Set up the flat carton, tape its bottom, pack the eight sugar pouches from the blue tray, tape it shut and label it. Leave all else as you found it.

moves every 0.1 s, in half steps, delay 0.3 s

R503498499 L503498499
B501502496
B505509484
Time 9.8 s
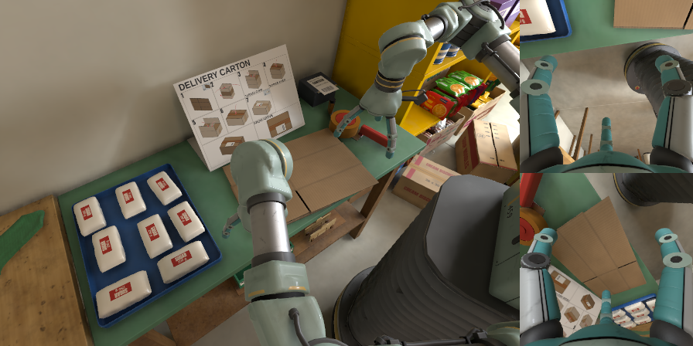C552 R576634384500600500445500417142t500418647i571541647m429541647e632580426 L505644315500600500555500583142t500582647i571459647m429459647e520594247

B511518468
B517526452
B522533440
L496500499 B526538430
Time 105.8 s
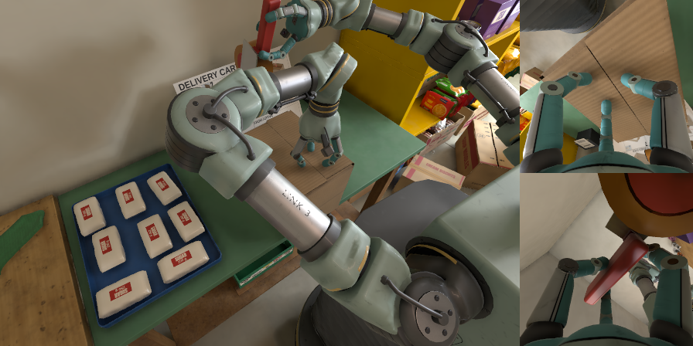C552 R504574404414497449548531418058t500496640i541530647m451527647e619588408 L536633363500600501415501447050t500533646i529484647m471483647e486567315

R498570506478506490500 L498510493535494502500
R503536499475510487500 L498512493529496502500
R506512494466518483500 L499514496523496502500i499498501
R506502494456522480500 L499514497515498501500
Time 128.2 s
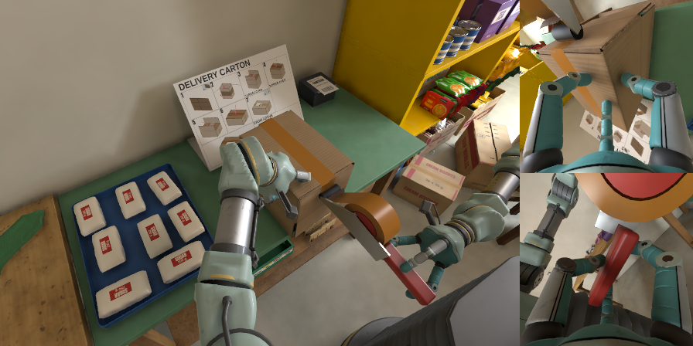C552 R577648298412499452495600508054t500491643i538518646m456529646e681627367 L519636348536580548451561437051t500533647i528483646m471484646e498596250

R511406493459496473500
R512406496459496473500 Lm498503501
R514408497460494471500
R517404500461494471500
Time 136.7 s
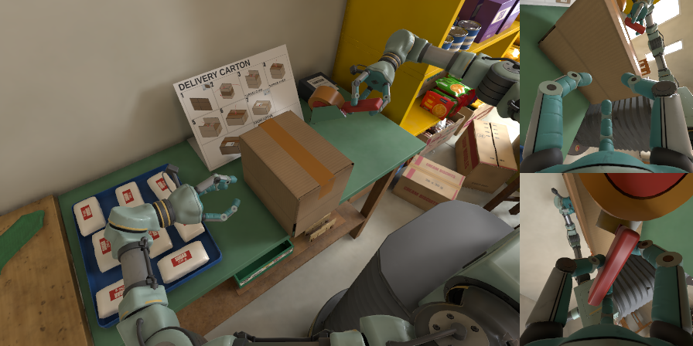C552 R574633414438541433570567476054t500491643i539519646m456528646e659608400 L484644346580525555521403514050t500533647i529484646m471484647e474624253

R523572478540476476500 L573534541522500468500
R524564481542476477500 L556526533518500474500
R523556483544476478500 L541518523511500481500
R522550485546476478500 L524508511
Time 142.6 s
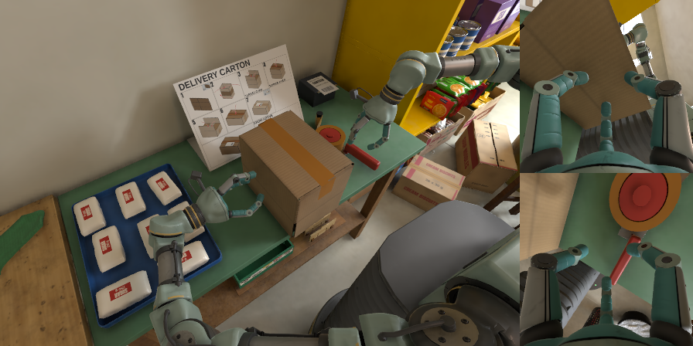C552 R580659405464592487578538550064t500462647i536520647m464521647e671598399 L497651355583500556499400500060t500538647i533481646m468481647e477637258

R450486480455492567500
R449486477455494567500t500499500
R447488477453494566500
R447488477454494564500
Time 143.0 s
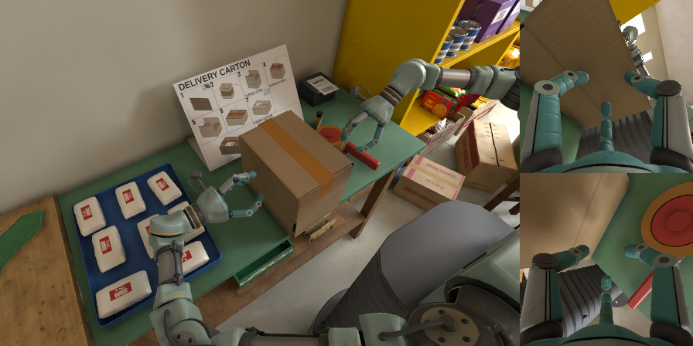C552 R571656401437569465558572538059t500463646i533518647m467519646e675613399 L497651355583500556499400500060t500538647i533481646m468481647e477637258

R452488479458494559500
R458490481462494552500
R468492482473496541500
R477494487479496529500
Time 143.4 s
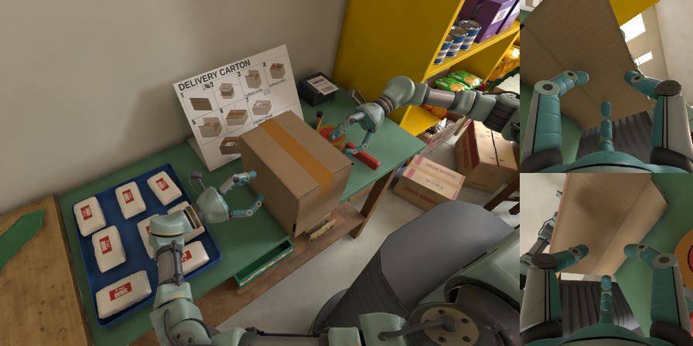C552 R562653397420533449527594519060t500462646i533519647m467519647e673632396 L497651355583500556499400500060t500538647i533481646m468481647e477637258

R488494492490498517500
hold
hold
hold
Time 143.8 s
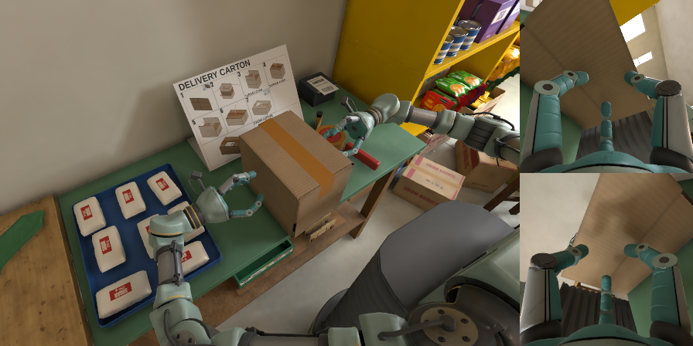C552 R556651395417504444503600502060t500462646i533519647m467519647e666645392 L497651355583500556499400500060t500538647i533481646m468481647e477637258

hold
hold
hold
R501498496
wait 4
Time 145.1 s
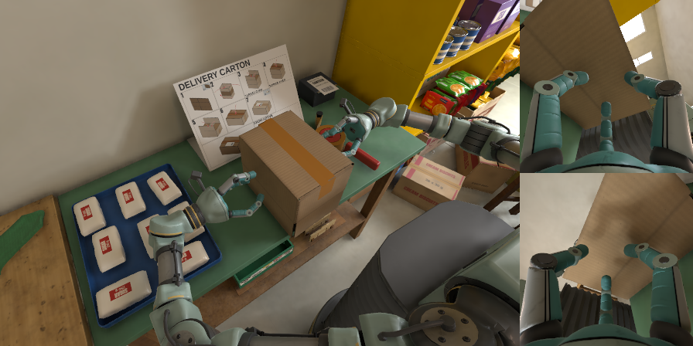C552 R555651394418500443500600500060t500462646i533519647m467519647e665647392 L497651355583500556499400500060t500538647i533481646m468481647e477637258

R488488487 L514484507498498499500
R494480492495502496500 L509476503494498498500
R496472492493500495500 L510468501493500495500i500501500
R494464492487498493500e494476511 L508460501486500491500
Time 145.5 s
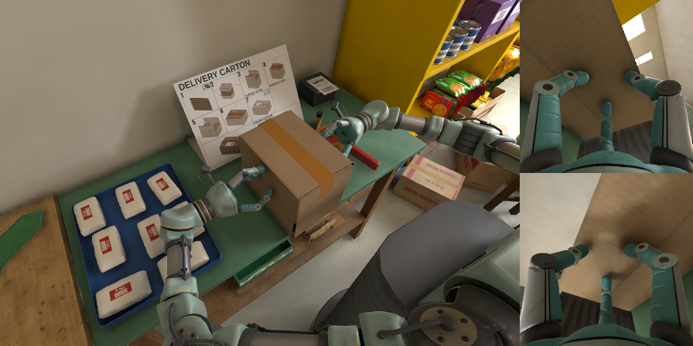C552 R547651390418500443500600500060t500462646i533519647m467519647e659648391 L503651359583499556499400500060t500538647i533481646m467481647e478639260

R493458491481498489500i499501500m500500501 L504454499480500484500i500501501m499501501
R490452488471500481500 L501448496469500478500
R486446485462500476500 L498444493460500471500e489464500
R485446482452500468500 L497446490451502465500
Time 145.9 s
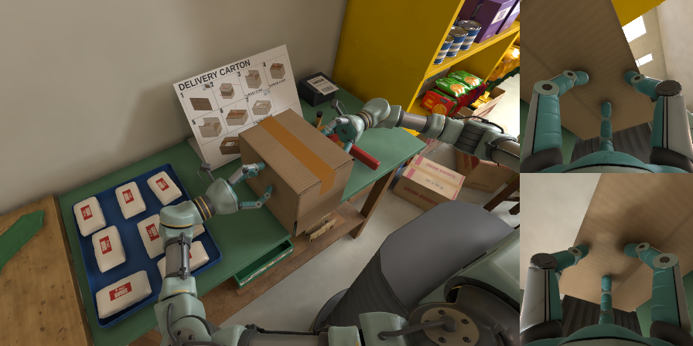C552 R547648390417500444502600497060t500462646i533519647m467519646e660646392 L503648359582500557498400503060t500538647i533480646m468481646e477637260

R483448481445500463500m501500501 L495448490444500461500
R483458483439500461500 L494458492441500458500
R481468483438500461500 L494468492441500458500m498501501
R483480483438500461500 L494482492441500458500
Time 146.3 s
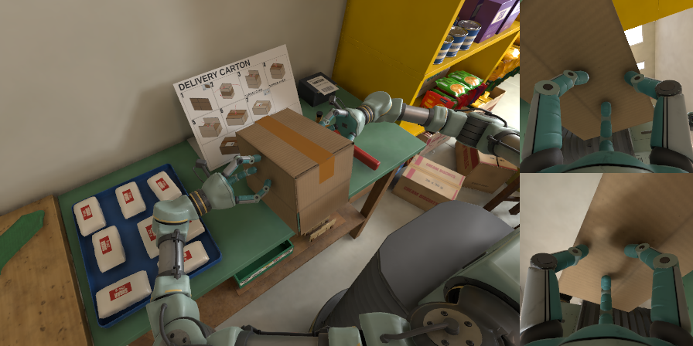C552 R546641389417500444514597480060t500462646i533519647m466519646e660641395 L501640358582501557485404522060t500538647i533481647m468481646e476631258

R483488483438500459500 L494494492441500458500
R483502481438500459500i499499500m501500500 L494504492439500457500m497500501
R481512481438500459500 L494516492439500457500
R481526481438500459500 L494528492439500457500
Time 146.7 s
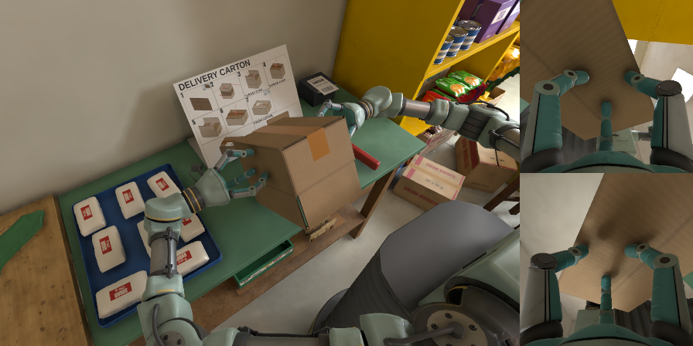C552 R543635387417500444533581451060t500462646i533520647m467519647e659636396 L499635356582500557466420550060t500538647i533481647m468482646e475627257

R481538483438500459500 L494540492441500458500
R481548483438500461500m500501501 L494550492439500457500m498499501
R481554483438500461500 L494554494438500459500e502506518
R483552481438500461500i497500500e472512496 L494550494438500459500
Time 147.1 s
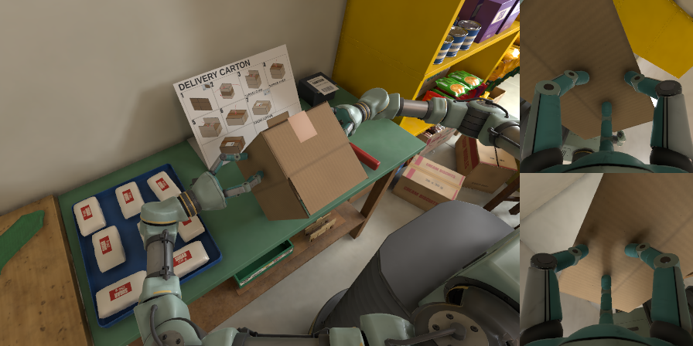C552 R541637386417500444548552430060t500462646i534519646m468518646e657634397 L497638355582500557451449571060t500538647i533482647m467482647e475626256

R483542481438500459500 L494538494440500460500
R483526481438500459500 L494522492440500460500i501499500m498499501
R481510481438500459500 L494508492438500459500
R481502483438500459500 L494500492438500459500m497498501
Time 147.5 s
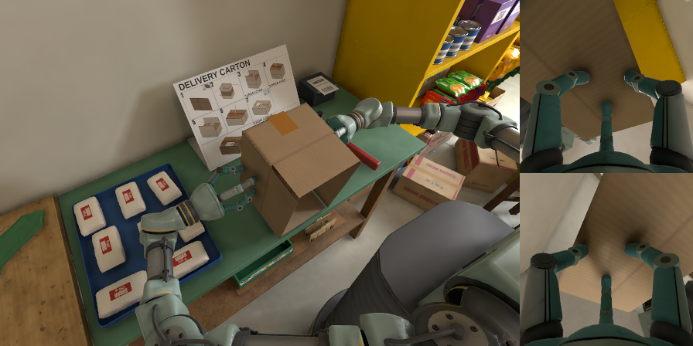C552 R539645384418500443556515419060t500462646i534519646m468519647e654636396 L494646353582500557444486582060t500538647i532482647m467482647e475627258

R481498483438500459500m499502500 L494496492438500459500
R481500483438500459500 L494498492438500459500
R483500483438500459500m499502501 L494500494438500459500
R483500483438500459500i498500501 L494502494438500459500
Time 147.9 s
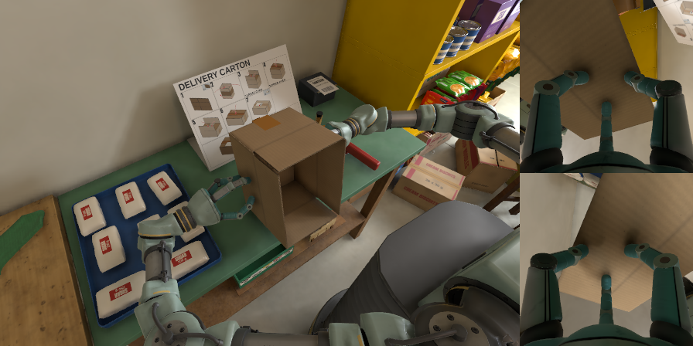C552 R536649382418500443555476420059t500462646i533519646m468518647e652634397 L492649351582500557445525580060t500538647i533481646m467481647e475627258

R483502483438500459500 L494504494438500459500
R483504483438500459500 L494506492438500459500
R481508483438500459500 L496508492438500459500
R481510483438500459500 L494510492440500460500i502499501
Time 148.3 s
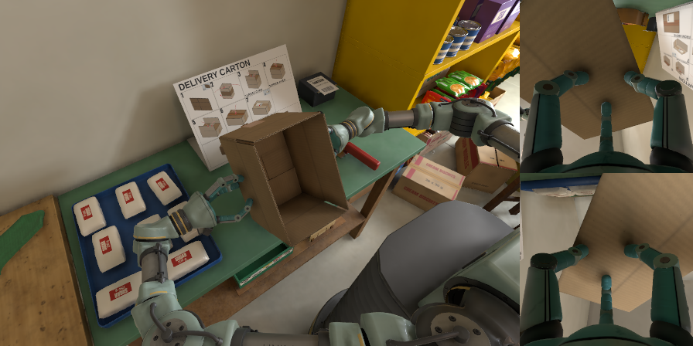C552 R534650381418500443546441434059t500462646i533519646m468519646e649632397 L490650350582500557455560566060t500538647i532481646m467481647e474625258

R481512483438500459500 L494512492440500460500e499494521
R483512483439500457500i499501500 L496514494440502460500
R483512483441500458500i500501500m499501500 L496514494439502461500
R485514484450502457500e466474501 L496514494442500471500
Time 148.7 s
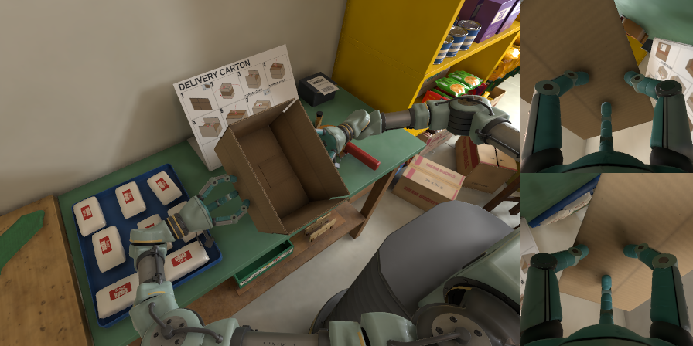C552 R532651379418499443530415457059t500462646i532518647m467519647e646630397 L487651348582500557471586542060t500538647i532481646m467481647e474625259

R488514485462502457500e471458503 L498514495446498485500i503499501m498499501
R493514489486502455500 L499514496455498507500
R497514490508502454500 L501514496461500526500
R500514494523500453500i501502501 L503514497464500540500
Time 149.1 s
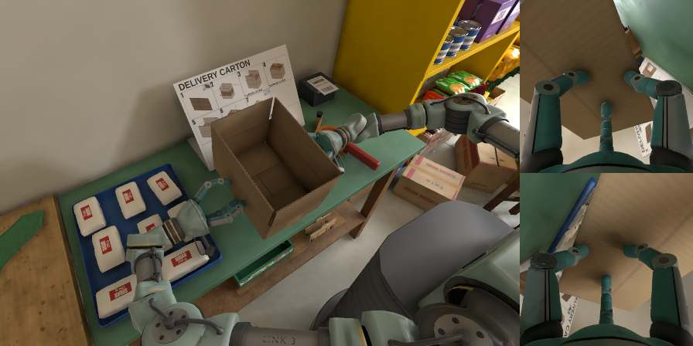C552 R529654377417500444509401487059t500462646i532518646m467519646e643628397 L485654347582500557491599513060t500538647i532481646m467481647e474624261

R502516494529500453500 L504516499467500545500i504498502m498498501
R502518494529500453500m500502501 L506518500469500546500
R500520494529500453500i502504501 L508520503469502544500i504496502m498496501
R500522494529500455500m500503501 L508520503469502544500
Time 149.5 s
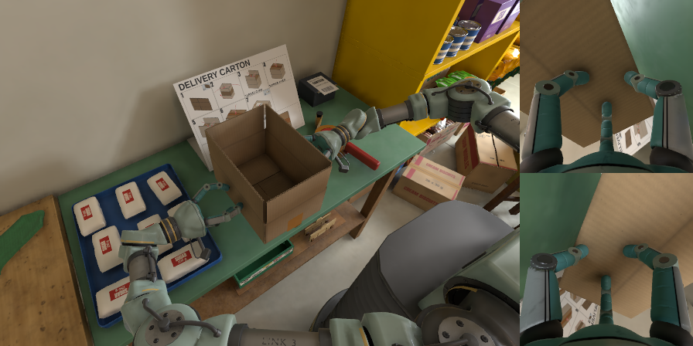C552 R529657377419518445485402490059t500462646i532517646m467518646e641616398 L483658345581518556484598490059t500538647i532482646m467482646e473619259

R499524496529498455500i502506502 L508522503470500542500i503494501m498495501
R499524496527498459500 L508522503473500541500m498494501
R499526496525500464500i502507502m500505501 L508522503476500536500i503493501m497493501
R498526493518500474500i503508501e442466471 L508524503484500526500i503492501
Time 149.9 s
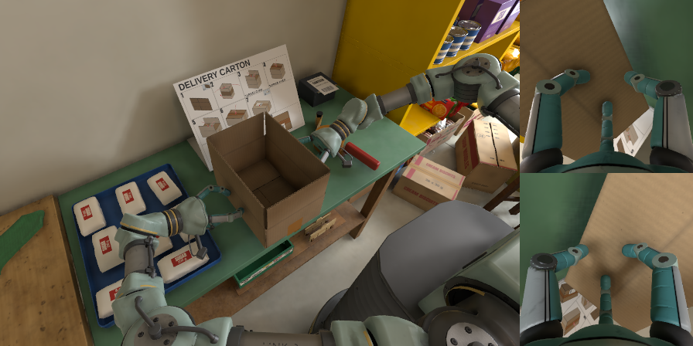C552 R530662378426545450463411475058t500462646i532516646m467517646e634600397 L483662345573545551462589474058t500538647i533484647m468484646e473612257

R498528493512500483500i503508501e462492482 L508526503490500517500m497493501
R498528493506500489500i503509501m499505501 L509528503i503492501m497493501
R498528493505500493500 L509526505495500507500
R498520493i502509501m499506501 L509520503i503492501m497493501
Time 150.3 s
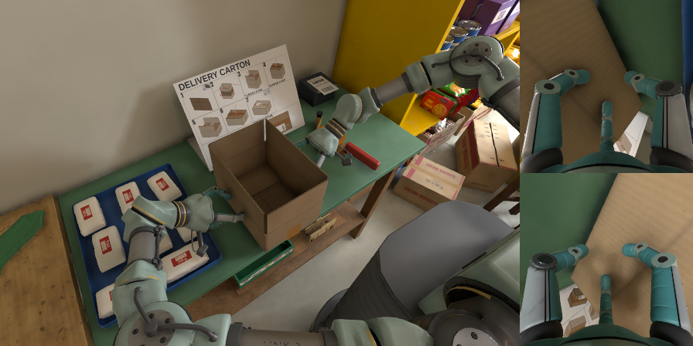C552 R530667378437565457447424463058t500462646i532516647m468517646e625588391 L482667344562565543446576463059t500538647i533483647m468483646e473607257

Ri502509501
Lm497495502
Rm498504501 Li503494501
Ri503507502m498503502
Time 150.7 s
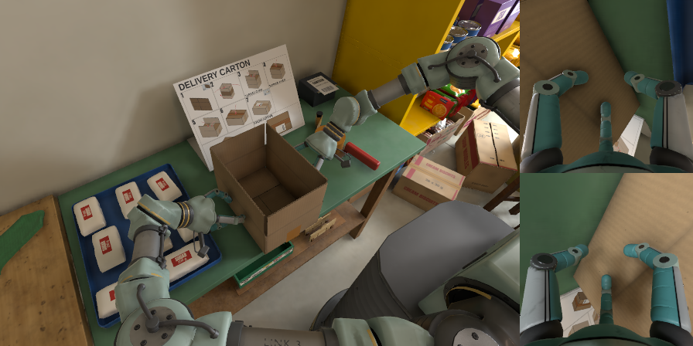C552 R531671378440569459443427461059t500462646i533519646m468519646e623588391 L482671344559569542443573461061t500538647i533481646m468480646e473607258

Ri503506502m497503502 Li502495501m497496501
R497502490t500504500i499501501m502499501 L511502504t500504500i506493501m492494501
R502502494t500512500i491494501m510493500 L504500499t500513500i515488501m483489500
R509498499t500512500i491494500m511493499 L496496494t500520500i526483499m473484498
R520484509t500512500i490495500m512494499e517496506 L486478486t500518500i529482498m471482497
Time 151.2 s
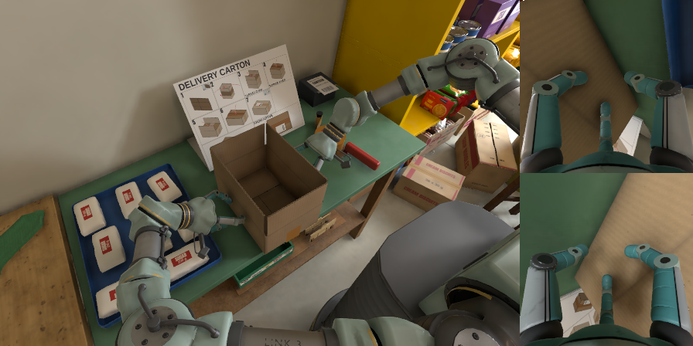C552 R531671379440569459443428461060t500462646i532520646m468520647e623589391 L482672344559569542443572461061t500538647i533480646m467480647e473607258

R531460515t500510500i489496500m505498500e531484509 L474454478i523485496m477486496
R543428524t500505500i496499500m504498500e550464509 L463424468i508496498m493497499
R553404525500498500500t500503500i496498500m504498500e561450507 L456402463501504503500i494506501m507506502
R568396524506492500500t500502499i497498499m503498499e574444507 L460400462501516509500i490509502m511508502
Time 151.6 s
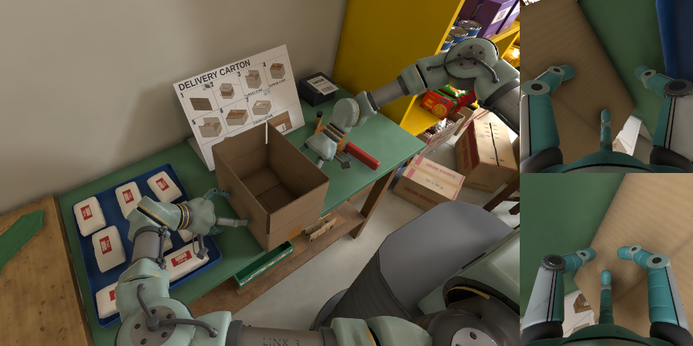C552 R532672379440569459443428461035t500475647i524513646m479512646e623589391 L481672344559569541443572461108t500557647i554466647m445467646e473607258

R585404518511484500500t500509496i489493495m511494495e583444504 L472412466501530520500i491507502
R604420512519474500500t500502499i498499499m502499499e594450504 L485432469503546529500m505503501
R619432506523468500500t500505498i493496497m508495497e603460503 L497448473504558537500m502501500
R626440503528464499500t500495502i504503502m496502502e610466501 L502456475505564540500
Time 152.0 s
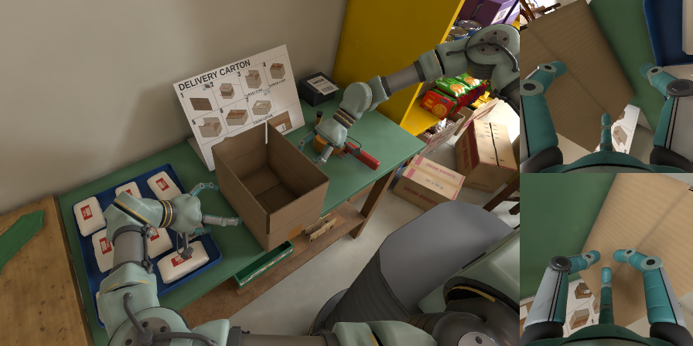C552 R538660383441569459443428460023t500481646i517510646m483510646e633581392 L474660339559570541441572462114t500561647i557466646m443467646e473602254

R630442500528464499500t500501500i497499499m502499499e613476498 L505458474506566543500
R630442498528462499500t500496502i504502503m495503503e612474491 L507460475506566543500
R632442498528462499500e612484489 L508460473506566543500
R632442498528462499500e610484482 L508462473503566544500
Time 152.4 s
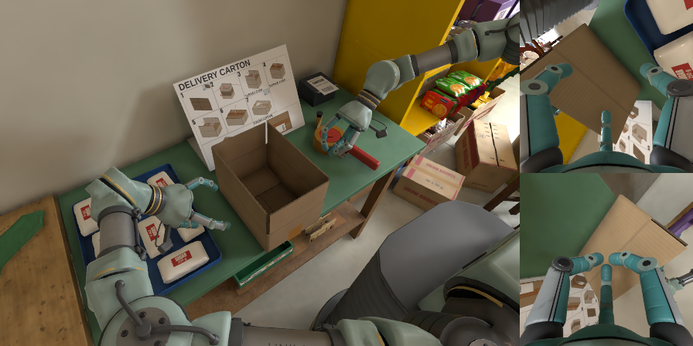C552 R555648384446574459450433445010t500486644i511507644m490506644e649574393 L472651334555579527422560482107t500561647i553469647m447469646e474595256

R632444500528462499500i502501501e613494481 L507462475503568544500
R632444500528462499500e607492474 L508462473503568544500
R632444500528462499500e607500473 L508462473504568542500e509466493
R630444500530462500500e605504467 L508462473506566543500
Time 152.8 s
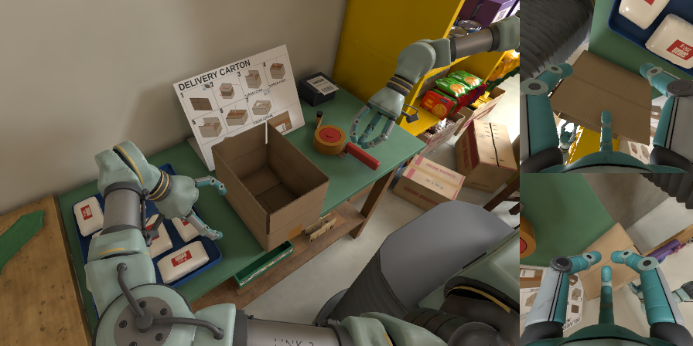C552 R575640385454580461463443427018t500482646i515508646m485509646e668570391 L472645330543590512410541514107t500561647i553469647m447469646e475588257

R628446497528462499500 L508462473506564543500
R618450497526466499500 L507466475506560538500
R603456498522470499500 L506470477503552533500
R577466498515478499500 L506476483501540526500e503492486
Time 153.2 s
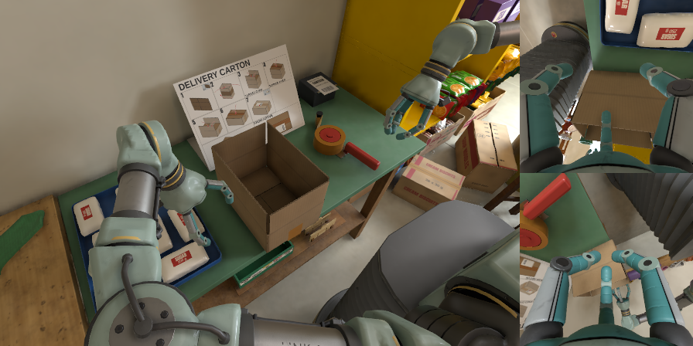C552 R595632385461585465479455413020t500482646i516509647m485509647e686569387 L473640325523597502414520547107t500561647i553469647m447469646e477582255

R554476498511484498500e533506484 L504484489502528518500
R530486498 L503490492500516511500
hold
hold
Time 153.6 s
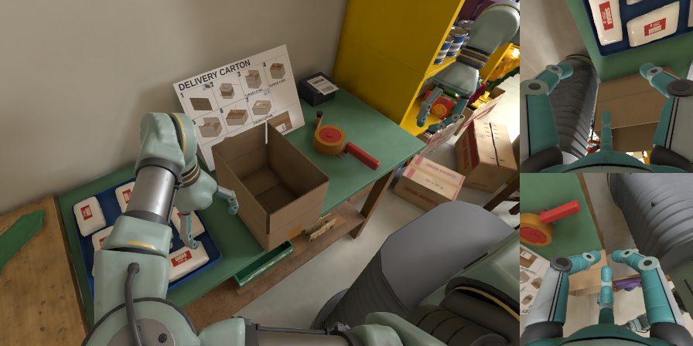C552 R612625385466589471494467406020t500482646i516509647m485509647e700570381 L473636322504600500429503571107t500561647i553469647m447469646e478579251

hold
hold
B501503499
B503511498
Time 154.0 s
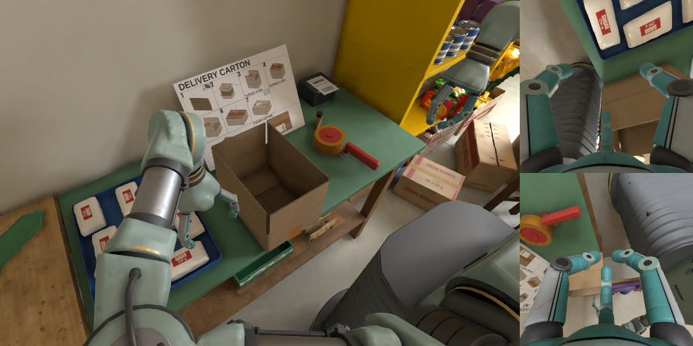C552 R616623386468591472498470405020t500482646i516509647m485509647e702570380 L473635321500600500435500576107t500561647i553469647m447469646e478579250

B506523495
B509536492
B512547489
B515556487
B517563486
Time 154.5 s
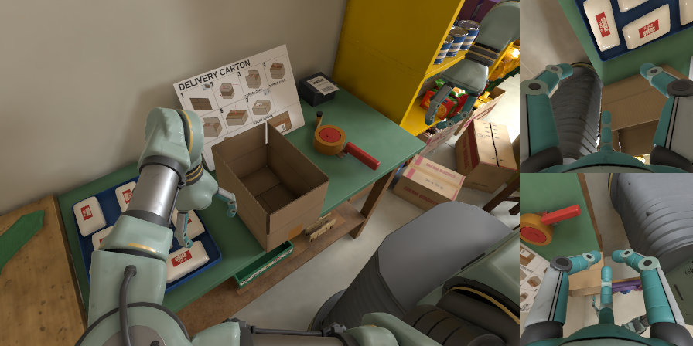C552 R614624385467590472497470405020t500482646i516509647m485509647e699570378 L471634321499600500435499576107t500561647i553469647m447469646e474579250

B518568485
B518569484
B518568484
B517564486
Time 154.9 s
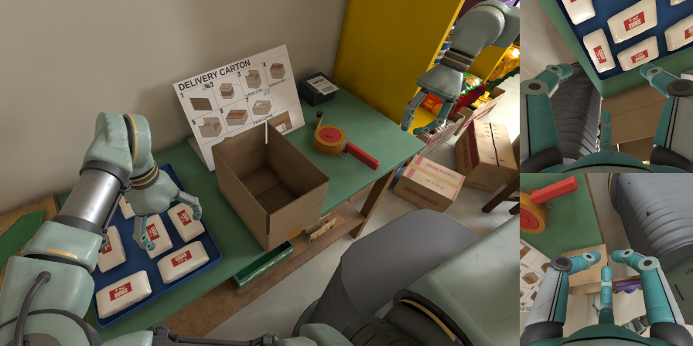C552 R596623379467591473494470405020t500482646i516509647m485509647e681570370 L450635320500600500437500578107t500561647i553469647m447469646e452579250

B515558487
L504496499 B513549489
B510539491
B507527494
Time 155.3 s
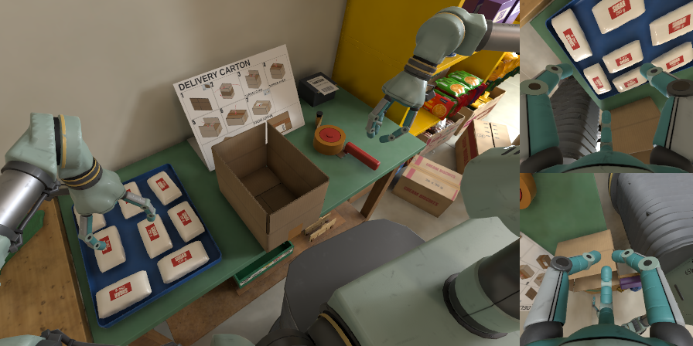C552 R573623373466591475490470405020t500482646i516509647m485509647e659570360 L425635320500600500441500581107t500561647i553469647m447469646e424579250

B504514497
hold
hold
hold
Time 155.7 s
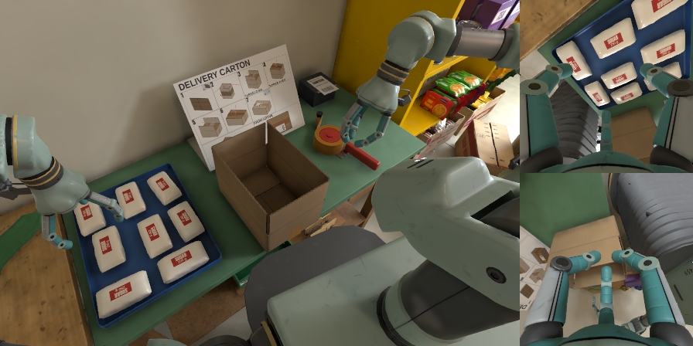C552 R559623370466591476487470405020t500482646i516509647m485509647e645571354 L409635321500600500443500582107t500561647i553469647m447469646e408579250

hold
hold
L511508506500474500500
R503498499 L526514516500450500500
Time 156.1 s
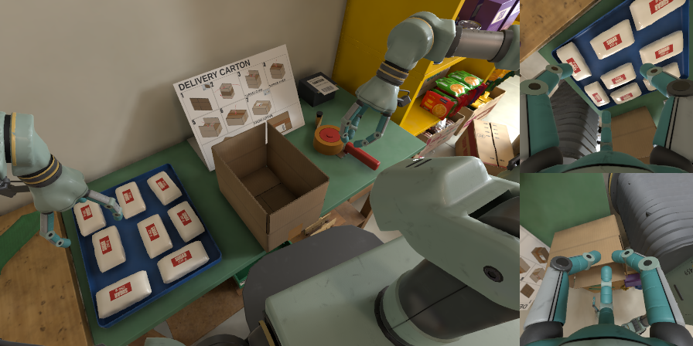C552 R559624370465590476487470406020t500482646i516509647m485509647e644570354 L410634321500600500443500582107t500561647i553469647m447469646e406579251

L541522523500428500500
L546524527500418500500
L544526526500414500500
L544528526500414500500
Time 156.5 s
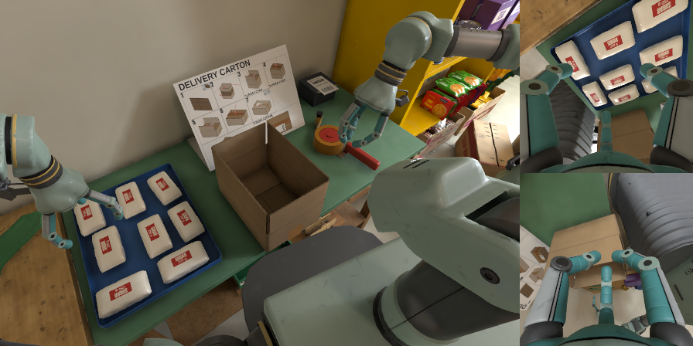C552 R558623370466591476487470405020t500482646i516509647m485509647e643570355 L410636322500600500436500577107t500561647i553469647m447469646e406580251

L542528526500414500500
L544528526502414501500
L544528526503414499500
L542526526503414499500e505512540
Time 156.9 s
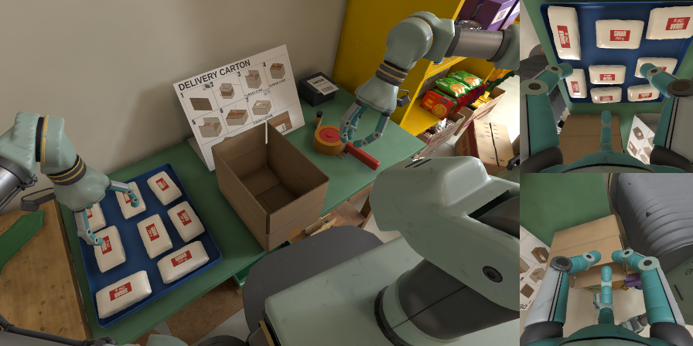C552 R559624370465591476487470406020t500482646i516509647m485509647e643570354 L417640326500600500409500542107t500561647i553469647m447469646e406582257

L542526526501414498500
L542530526500416500500
L539542522500422500500
L533558520500434500500
